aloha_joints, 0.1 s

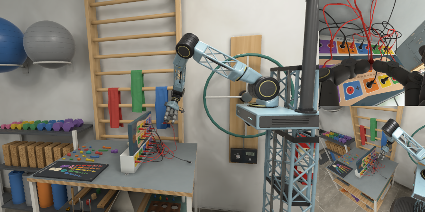R joints 0 55 -52 111 -95 -78 -21, 645 -252 1049, 36 47 -80, -30 88 38, 4, tips 0 -16 158, 30 99 174, 0 11 161, -30 98 174. Torso joints 665. Camera 542 1211 1394, 10 -98 -15, -99 -10 -4
[-0.002, 0.963, -0.902, 1.929, -1.664, -1.357, -0.364, 0.03, 0.000, -0.016, 0.158, 0.030, 0.099, 0.174, 0.000, 0.011, 0.161, -0.030, 0.098, 0.174, 0.665]

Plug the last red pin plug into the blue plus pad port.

[-0.029, 0.958, -0.885, 1.928, -1.519, -1.263, -0.154, 0.00, 0.000, 0.001, 0.147, 0.030, 0.096, 0.176, 0.000, -0.016, 0.141, -0.030, 0.097, 0.175, 0.665]
